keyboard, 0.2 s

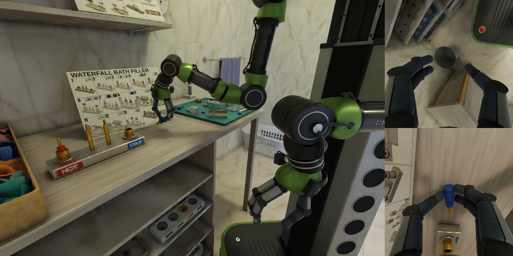R -136 258 798, 4 100 0, 88 -3 -48, 16, tips 0 -16 145, 12 17 146, -12 17 146. L 169 341 309, -37 93 -1, 93 38 4, 60, tips 0 39 145, 12 -38 146, -12 -38 146. Base. Camera 314, -1 36 93, 100 2 0

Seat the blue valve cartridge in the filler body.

R> f9 s1 x15
